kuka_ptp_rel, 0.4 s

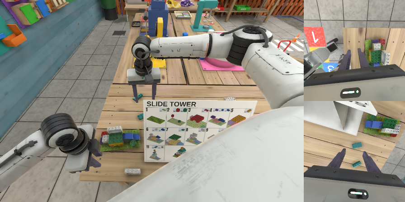R joints 85 40 -93 91 -94 83 -106, 500 -198 154, 1 1 -100, 37 93 1, 70. L joints 50 28 -71 115 57 -102 -34, 356 87 91, 1 0 -100, 93 -36 1, 29. Torso joints 387. Base. Head -29 50. Camera 137 -37 611, 56 -31 -77, -48 -88 0

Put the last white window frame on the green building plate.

R: PTP_REL {A1 -0.23, A2 0.14, A3 -0.09, A4 0.04, A5 -0.18, A6 -0.26, A7 -0.08}
L: PTP_REL {A1 4.10, A2 -11.16, A3 -11.67, A4 1.97, A5 0.09, A6 1.09, A7 10.72}
SET_torso({t1 -1.2})
